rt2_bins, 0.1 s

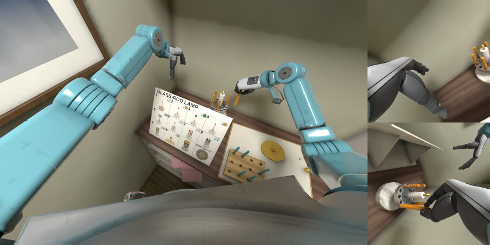R 541 -365 276, 44 -23 -87, 43 90 -2, 0, tips 17 36 124, 16 58 124, 7 44 66. L 656 -57 355, 10 -11 -99, -80 58 -15, 96, tips 15 12 123, 21 -106 124, 4 -106 125. Base. Camera 99 -10 701, 57 -8 -82, -14 -99 0

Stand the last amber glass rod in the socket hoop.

0 130 136 123 127 126 141 255 128 128 128 128 128 128 128 128 128 128 128 128 128 128 128 0 128 128 128 128 128 128 128 128 128 128 128 128
